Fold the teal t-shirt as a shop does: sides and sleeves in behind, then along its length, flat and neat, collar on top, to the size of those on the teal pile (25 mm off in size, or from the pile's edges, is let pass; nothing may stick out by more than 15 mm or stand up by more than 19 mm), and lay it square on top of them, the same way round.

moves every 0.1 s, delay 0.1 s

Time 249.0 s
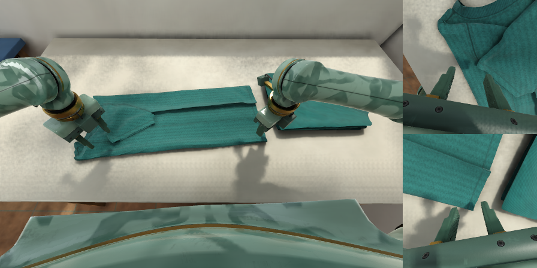C561 R545612314506600504581493558040e610556285 L416608304496600494549507587052e363552261

R500499500500500500500
hold
B500500499
R500500499 B500499492
B501498478
B502497463
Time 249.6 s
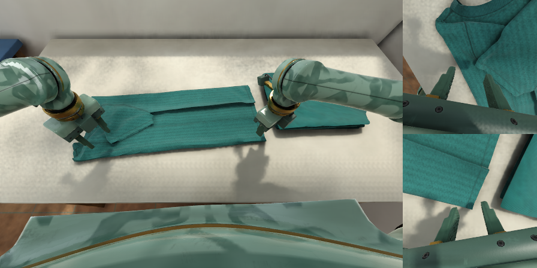C561 R545612314506600504581493558040e609556286 L417608304497600494549507587052e363552260

B502496450
B502494440
B502493433
B503494430
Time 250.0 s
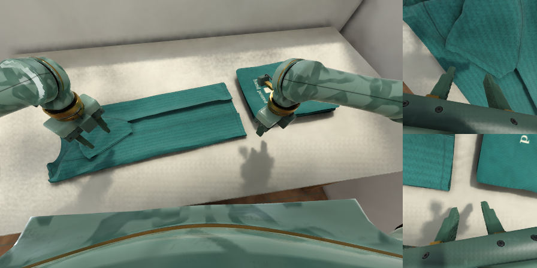C561 R545612314506600504581493558040e607556288 L417608304497600494549507587052e361552258

L500499500 B503494432
B502494438
B502495446
B502496457
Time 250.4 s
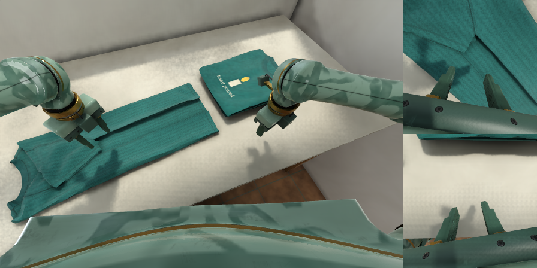C561 R545612314506600504581493558040e608556287 L416608304496600494549507587052e362552258

B501497472
B500499487
hold
hold
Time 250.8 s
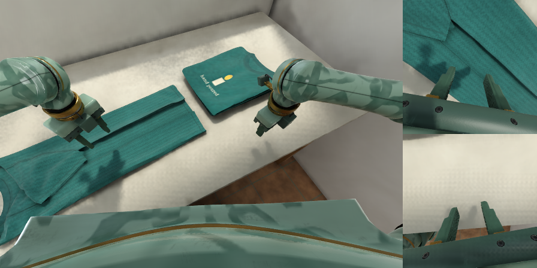C561 R545612314506600504581493558040e609556285 L416608304496600494549507587052e363552261

hold
hold
hold
hold
R498500500500500501500 L501500502501502501497
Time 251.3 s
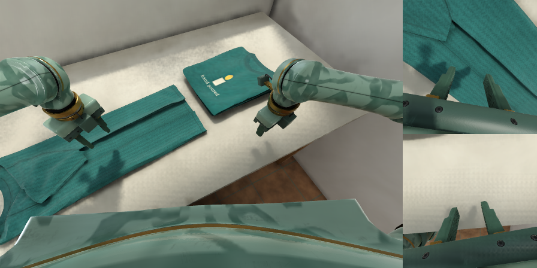C561 R545612314506600504581493558040e609556285 L416608304496600494549507587052e363552261

R496500500501501502500 L502499505501504502500
R493499500501501503500 L503499508501505502500
R490499500501500503503 L506499511501504502500
R487499500501500503500 L507500515501504502500
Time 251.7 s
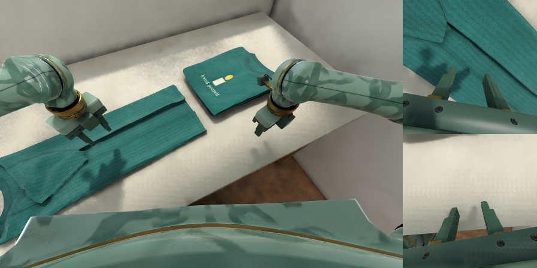C561 R544612314503600505582495557040e609556285 L417608306494600495553507584049e364553264

R485499500501501503500 L509500518501505502500
R483499500501501503500 L510499520502505502500
R481499500501501503500 L512499523502504502497
R480498500501501503500 L513499525502504502497
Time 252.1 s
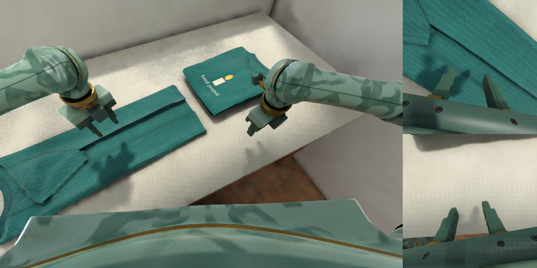C561 R537612314499600507583497556043e606558287 L421608314491600497559508580049e369555271

R479498501501500503500 L514499526501505502500
R479499501501500503500 L514500526501505502500
R478499501501501503500 L515499527502505502500
R478499501501501503500 L515499527502504502500
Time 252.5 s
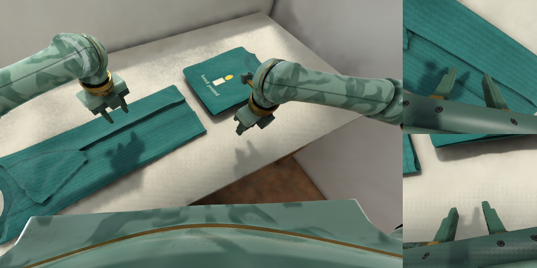C561 R528611315495600508583500556043e601560292 L427608325488599499564508576046e377556281

R479499501 L515499527502504502500
R480499501501501502500 L516499526502505502500
R482499502501501503500 L516499524502505502500
R484499502501501504500 L515499522502504502500
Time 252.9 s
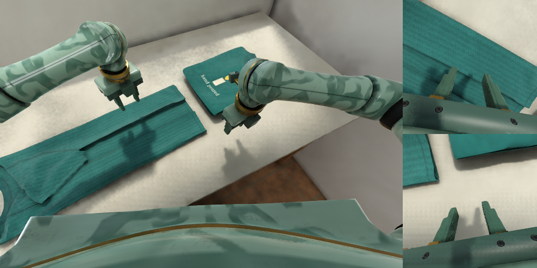C561 R518611316491599509584502554043e594561296 L434608337485599502569509572046e387558290

R484499502501500503500 L516500521502504502500
R486500502501500503500 L516501520502504502500
R486501503501500503500 L517501521502504502500
R487502504501501502500 L519502522502504501500
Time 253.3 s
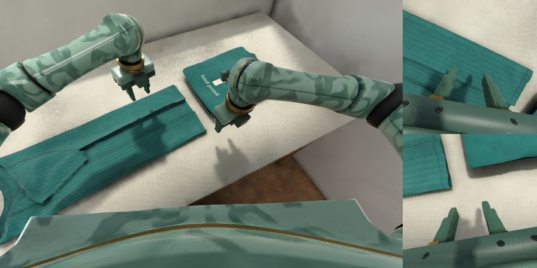C561 R511611317486598511584506554043e589563298 L442608348481598506574510567046e401558297

R487502504501501502500e490509501 L520505522502504501500
R486503504501500503500 L521507522502504502500
R486504505501500503500 L522507522502504502500
R487504505501501502500 L522507523502504502500
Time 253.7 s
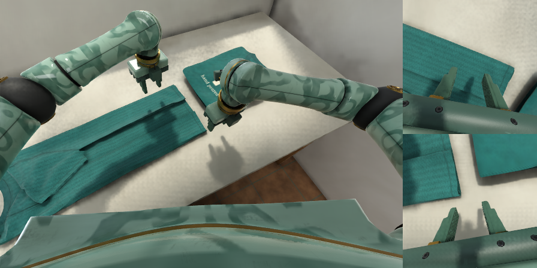C561 R505612319483598512584508553043e585566299 L450610357480598508577511563046e411560301

R487504504501501502500 L521508522502504501500
R489504504501501503500 L520508520502504501500
R490504504502500503500 L518508518502504502500
R491503503501500502500 L516507516502504502500
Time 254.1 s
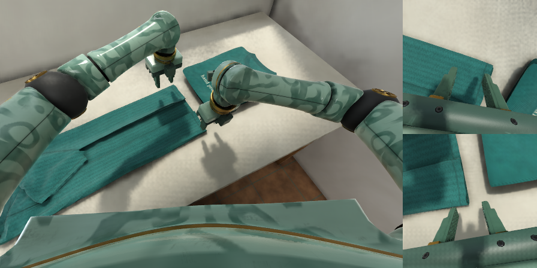C561 R499615322480597513585511552043e581569299 L460615367478597511581512558046e430559305

R492502503501501502500 L513505513502505502500
R494501502501501503500 L509503510502505501500
R497501501501500503500 L505502506502503501500
L502501503501502501500
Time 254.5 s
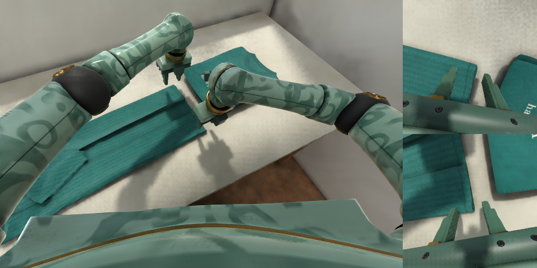C561 R496616323477596515585512552043e579571299 L465617372476596514584513553046e438557305

hold
hold
hold
R499502499 L501502499
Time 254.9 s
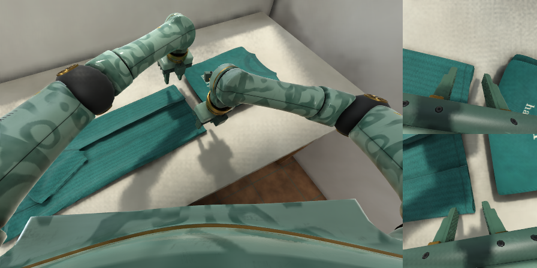C561 R496616323476596515584513552043e580571298 L465617373475596515585513552046e439557305

R499504500 L501504498
R499507500 L500507498
R499508499 L499509498
R499509499 L499509498
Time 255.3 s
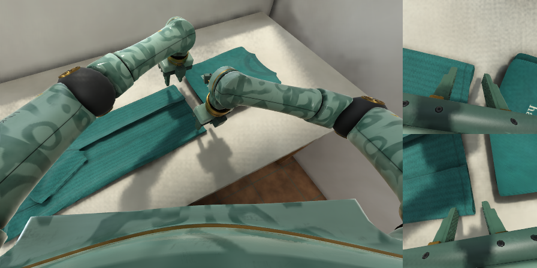C561 R496618323476596515584513552043e579572298 L465620373476596515585513552046e439558305

R499509500 L500508499
R499509500 L500508499
R500508500 L500508500
R500506499 L500507500
